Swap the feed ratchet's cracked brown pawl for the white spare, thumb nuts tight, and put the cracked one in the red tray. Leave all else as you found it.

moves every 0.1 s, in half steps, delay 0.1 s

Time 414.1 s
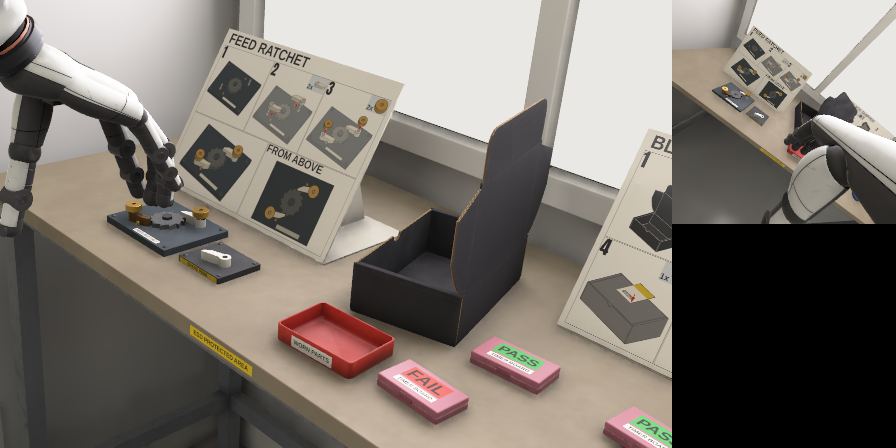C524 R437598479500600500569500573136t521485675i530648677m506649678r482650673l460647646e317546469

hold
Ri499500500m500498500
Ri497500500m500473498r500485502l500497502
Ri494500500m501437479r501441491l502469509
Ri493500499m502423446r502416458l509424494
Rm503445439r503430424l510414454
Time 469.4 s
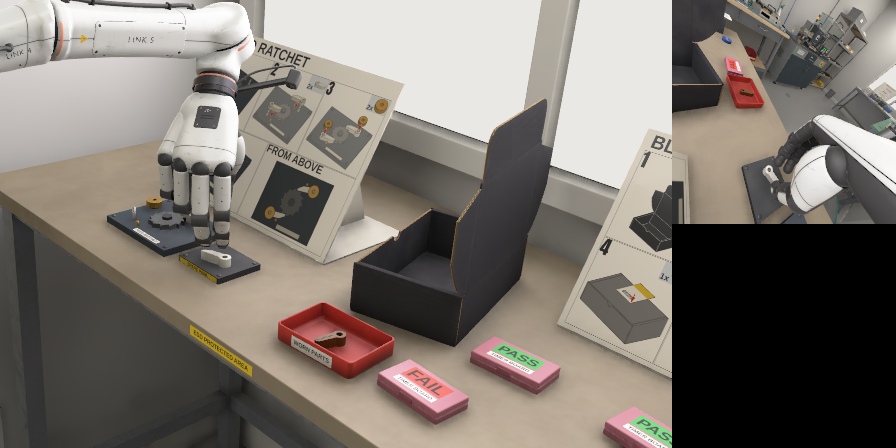C524 R466639555500600500492500400022t521545676i534588678m509588678r486557594l470555585e384572522

hold
hold
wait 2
R498498496
hold
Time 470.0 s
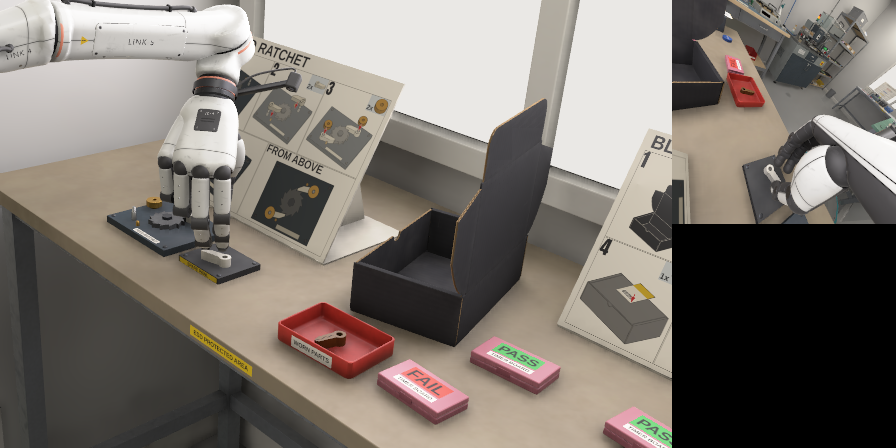C524 R466639555500600500492500400022t521545676i534588678m509588678r486557594l470555585e384572522

hold
R500498498
hold
hold
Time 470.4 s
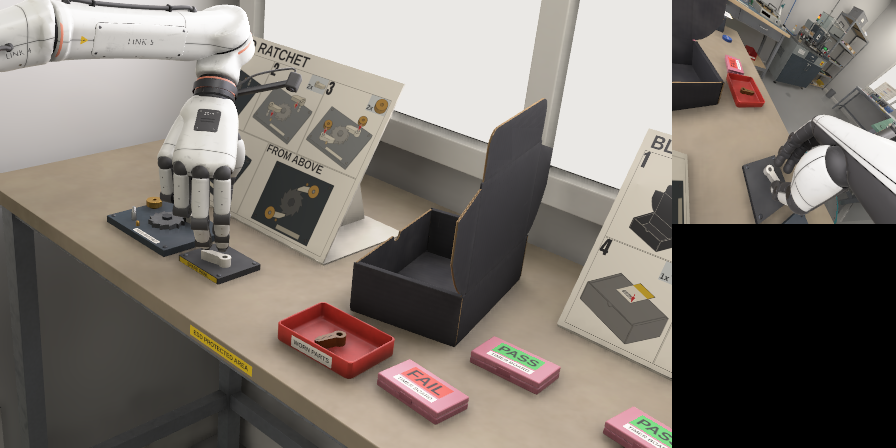C524 R466639555500600500492500400022t521545676i534588678m509588678r486557594l470555585e384572522

R507500492
R515500487
R517504485
R513508489
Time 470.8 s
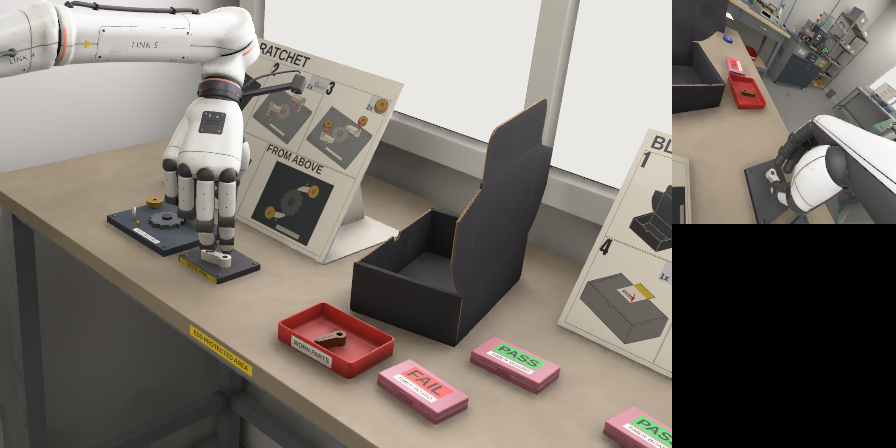C524 R468640553500600500492500400022t521545676i534588678m509588678r486557594l470555585e385573522

R506516494
R500520498
R498518498
R498516498
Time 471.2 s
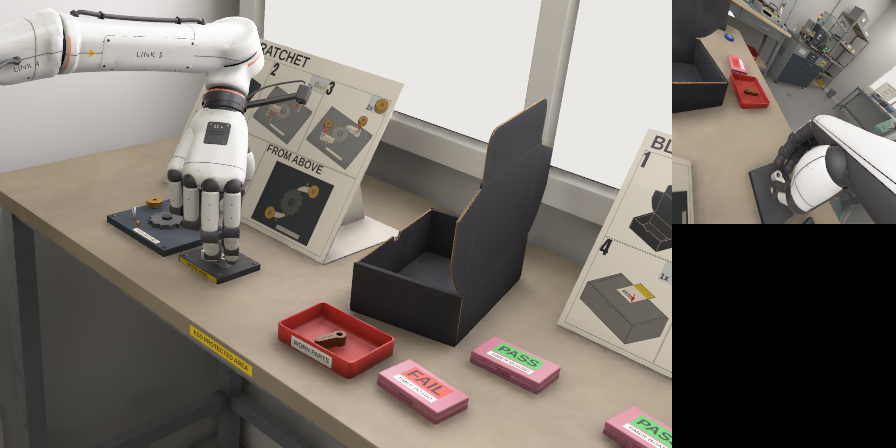C524 R469643552500600500492500400022t521545676i534588678m509588678r486557594l470555585e386575521

R498512498
R498508500
hold
hold
Rt500502500i500498500m500497500
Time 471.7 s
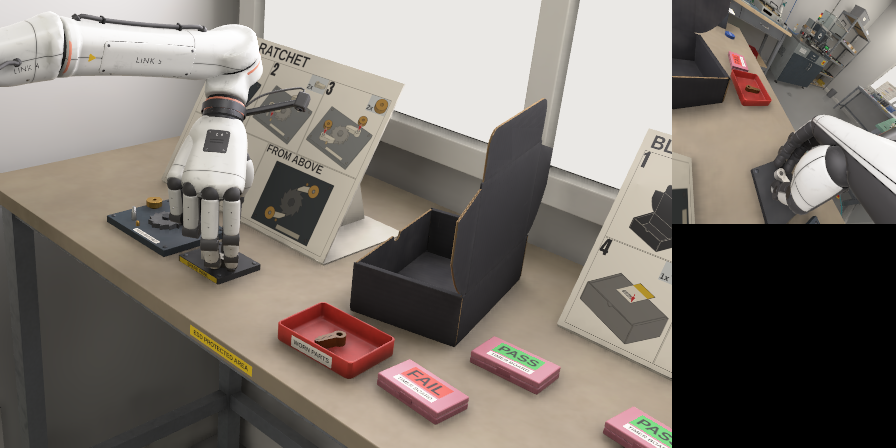C524 R469646552500600500492500400021t521546676i534588678m509588678r486557594l470555585e386576521

Rt500504500i500496500m500495500
R500500496m500495500
Rt500504500i500496500m500495500
R498500496t500504500i500496500m500495500
Rt500504500i500496500m500495500
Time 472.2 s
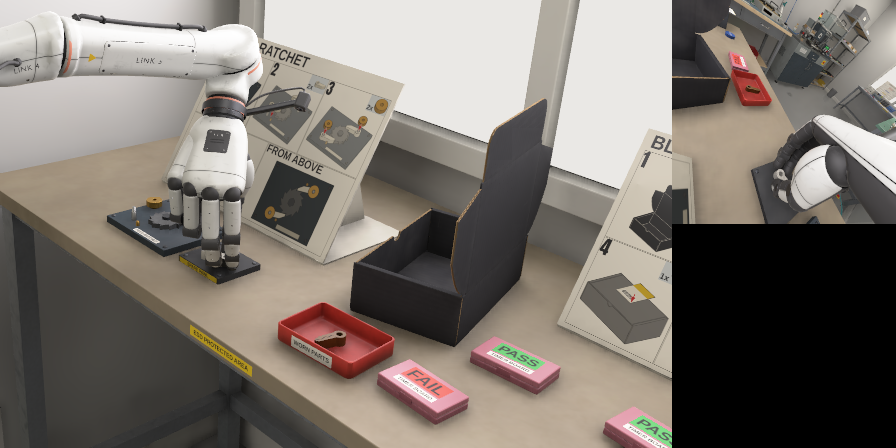C524 R470646552500600500492500400014t521549676i534584678m509583678r486557594l470555585e386575521

R498500498t501500500i500496500m500499500
Rt500502499i499500500m500499499
Rt501506498i499499499m500497498r500500499l500500499
Rt501510498i499498499m500495498r500500496l501500496
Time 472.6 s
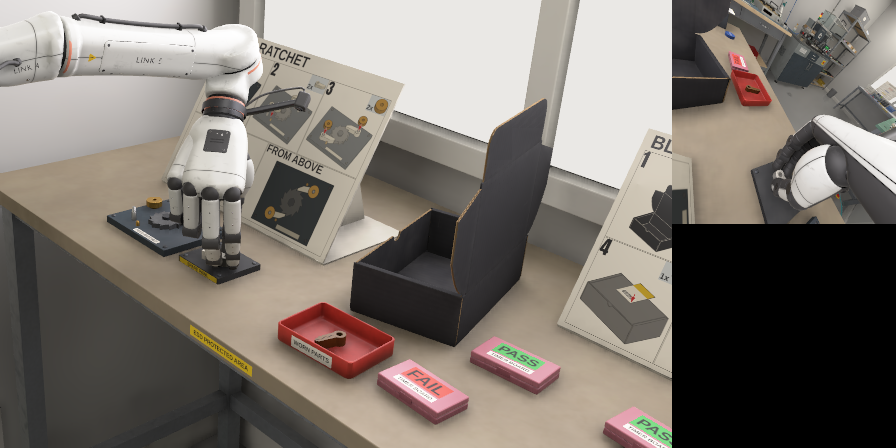C524 R470646552500600500492500400010t521549677i534581678m509580678r486557594l470555585e386575521

Rt501511497i500496498
Rr500500496l501501496
Ri499495499m499495498r500500496l501501496
Ri499495499r500500496
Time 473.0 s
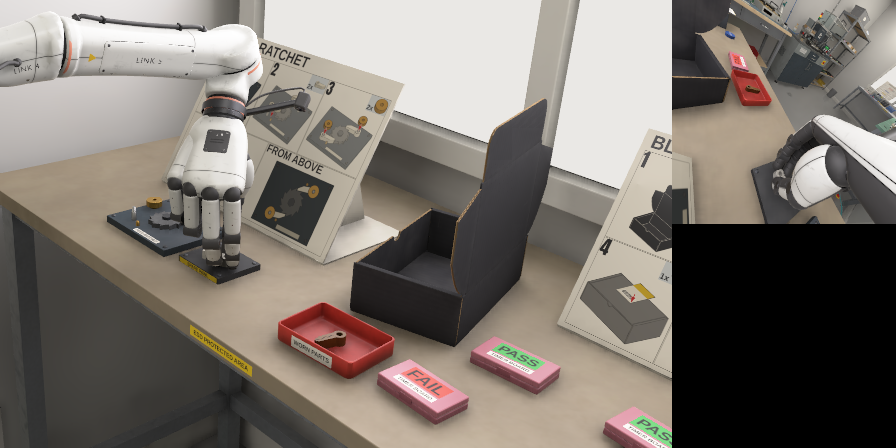C524 R470646552500600500492500400008t522551676i534581677m509580678r486557590l470556581e386575521

Rr500501496l500501497
Rr500501496l500501497
R498494498
R498474498r499501496l500501497
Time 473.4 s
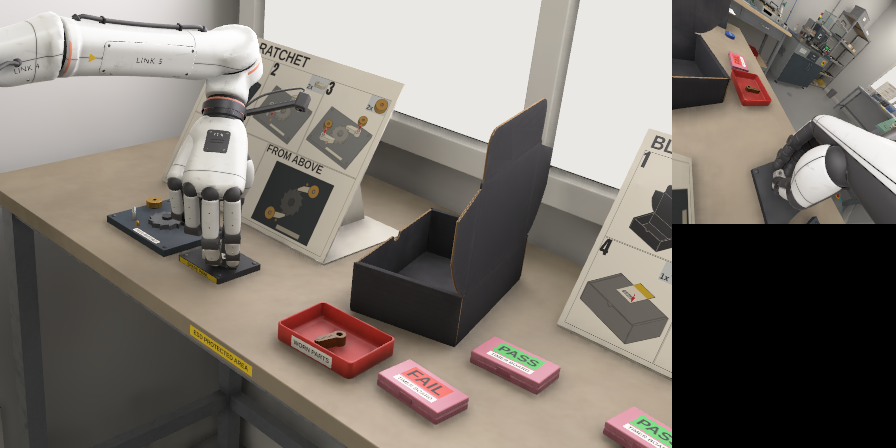C524 R470646552500600500492500400008t522551676i534581678m509579678r486558585l470557576e386576521

R498452500500496500500
R490444505500482500500
R481452509500466500500t500509497r500502498l500501499
R473470516500454500500
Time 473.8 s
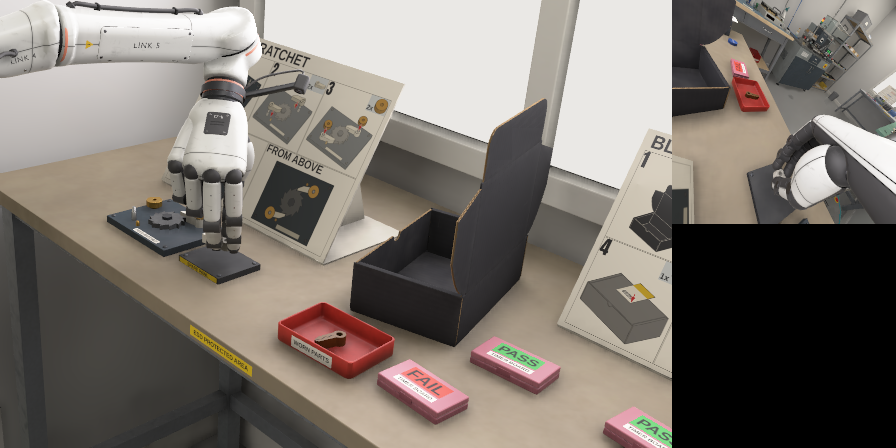C524 R469638553500600500498500400008t522551676i534581678m509579678r486559581l469558573e384571521

R471488520500448500500
R469498522500444498500
R471498520500444498500
R469498520500442500500
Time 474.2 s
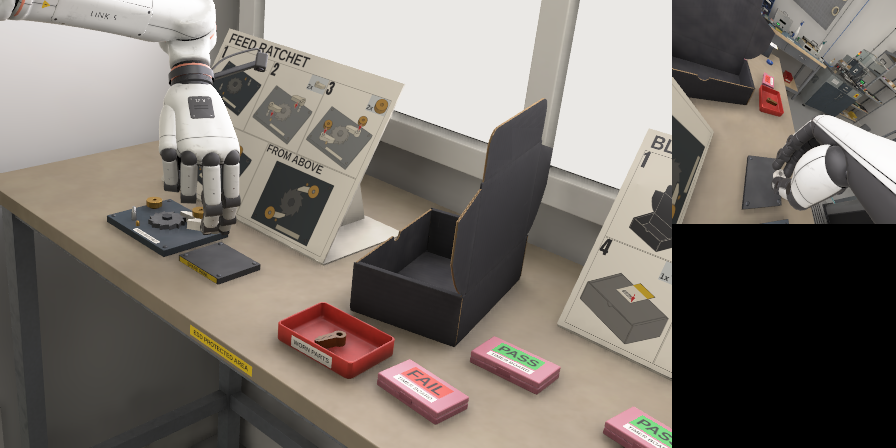C524 R464635557500600500535500406008t521551676i534581678m508579678r486560580l469559573e373551517

R471496520500444500500
R469496520502444500500
R469498520502442498500
R471498520500444498500
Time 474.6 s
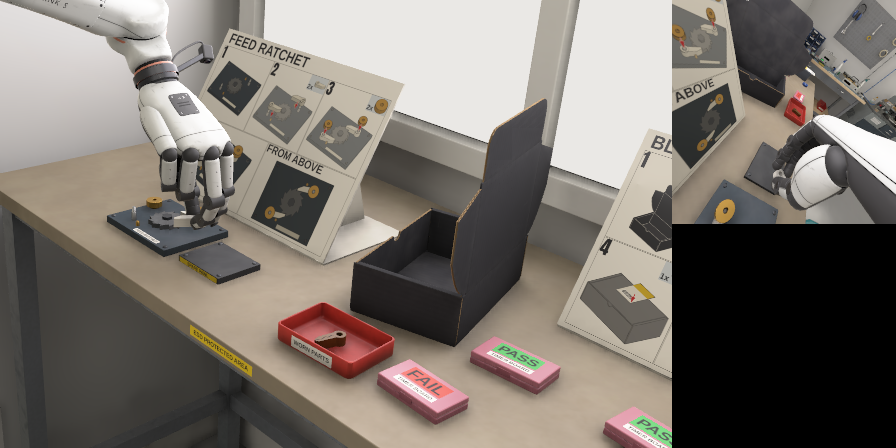C524 R458635562499600500571500429008t521551676i534581678m508579678r486560580l469559573e362538511

R471496520500444500500
R471498520502444500500
R471498520502442500500
R471498518502444500500
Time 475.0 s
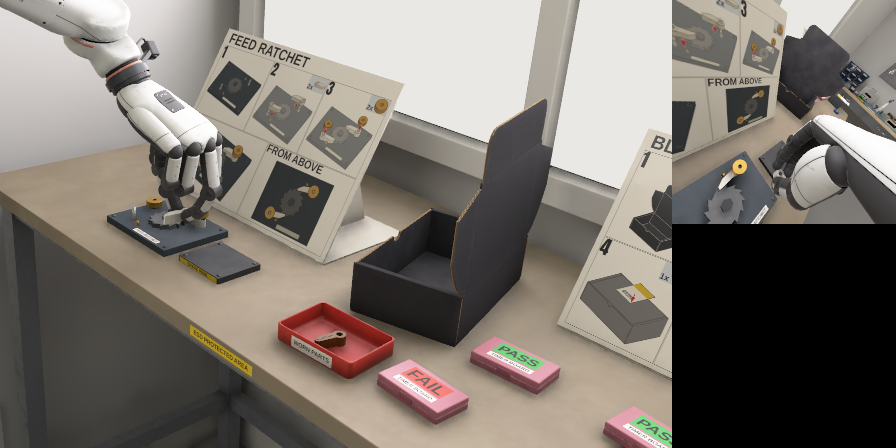C524 R451635566500600499594500465008t521551676i534581678m508579678r486560580l469559573e353530504

R473496518502444500500
R473496518502444500500
R473498518502444500500t499508498i499494498r499501499
R473498518502444500500
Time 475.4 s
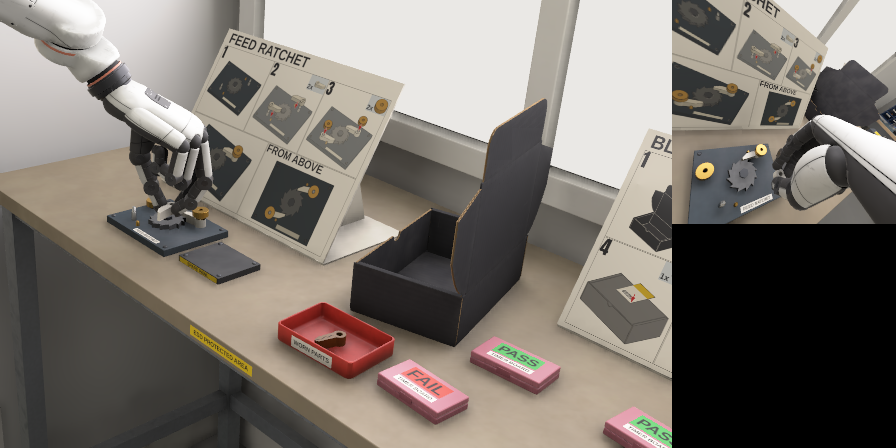C524 R445635571500600499600500507008t521551676i534581678m508579678r486560580l469559573e348525497

R473498518500446502500
R477496515500452502500
R481498513502458502500
R483498511502462502500
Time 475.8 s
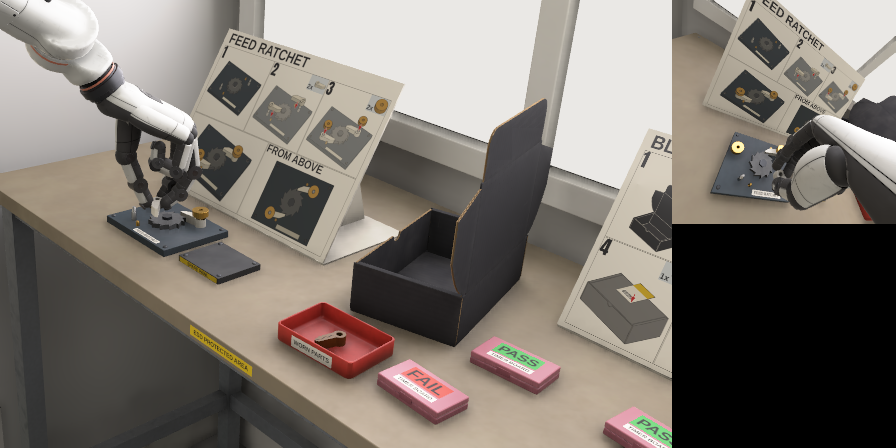C524 R440635575500600498589500546008t520551676i534580678m508579678r485561580l469559572e346523492

R483498511502462502500
R483498511502462502500
R485498511502464500500
R483498511502464502500t501509497i499496498
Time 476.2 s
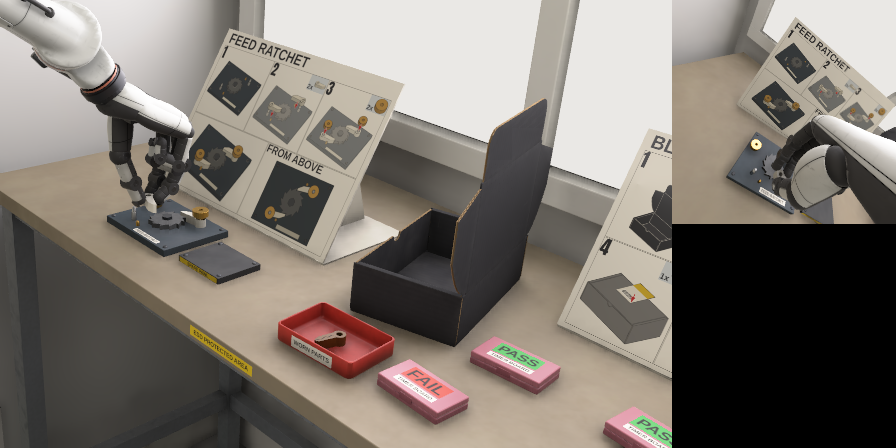C524 R436635578500600499572501569008t520551676i534580678m508579678r485561580l469559572e347523491

R481498513502462502500
R481498515502460502500
R481498515502460502500
R483500511502464502500
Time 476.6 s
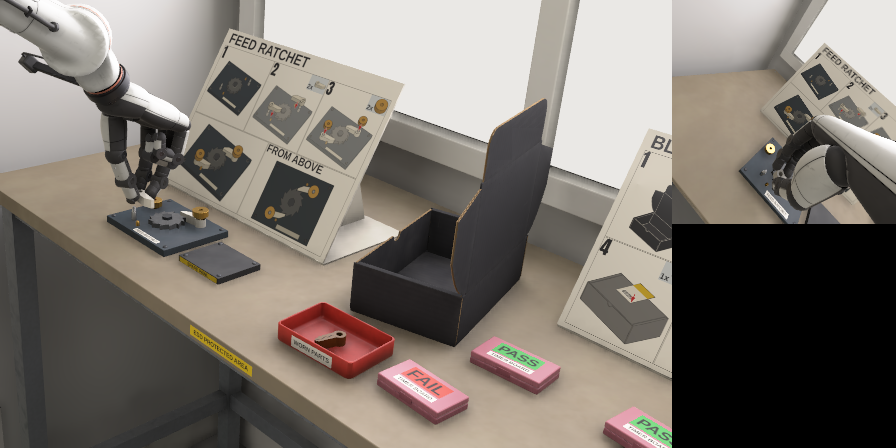C524 R432635582501600499550500587008t520551676i534580677m508579678r485561580l469559572e348524491

R487500509502470502500
R490506507500478502500
R494516502500488502500
R496516500
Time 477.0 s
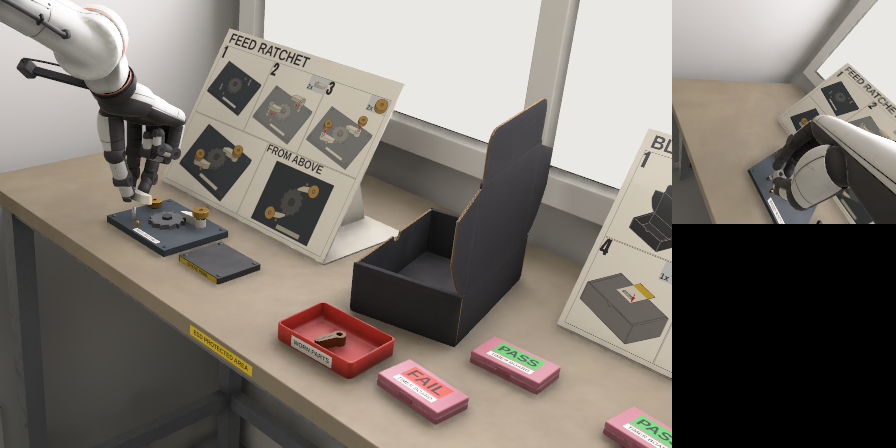C524 R429636584501600499529500596008t520551676i534580677m508579678r485561579l469559572e352525493

R498508498
hold
hold
hold
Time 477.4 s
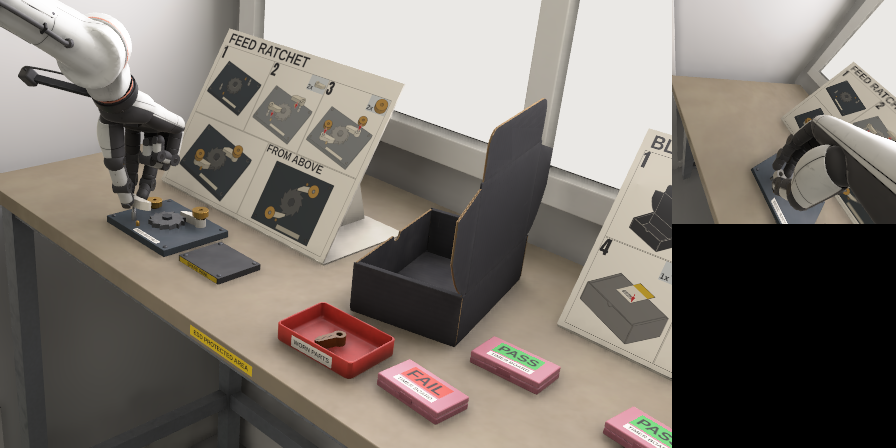C524 R429638584500600500527500596008t520551676i534580677m508579678r485561579l469559572e353526494

R500500502500508500500
R502502504502514500500t502513497i498493498m500494497
R502504502t502514496m500493497
R500508498500504500500
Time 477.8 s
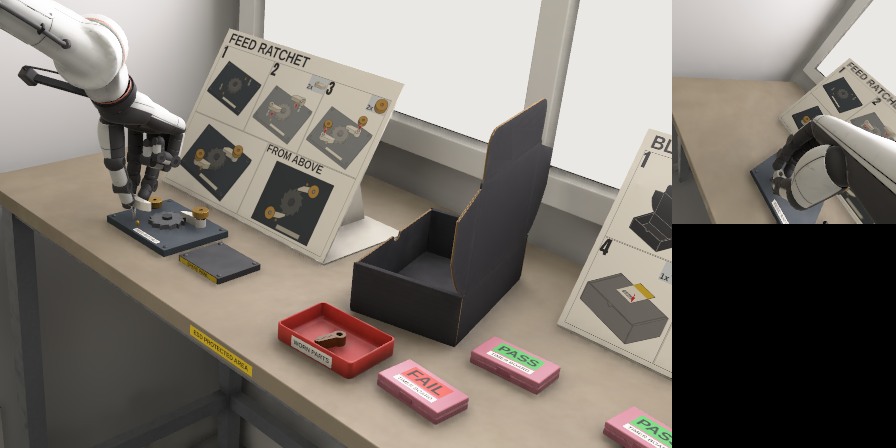C524 R429638585500600500533499594007t521551676i534581677m509579678r485561579l469559572e352526494

R498510496i498492497
R498510498
R500506498
R500504498
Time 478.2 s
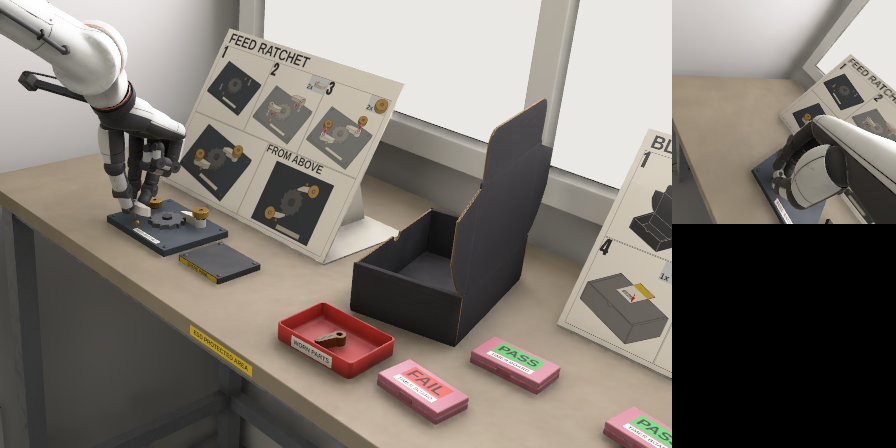C524 R429641585500600500534500594007t521552676i533581677m509579678r485561580l469559572e353526494

R500502498
R500502498
hold
hold
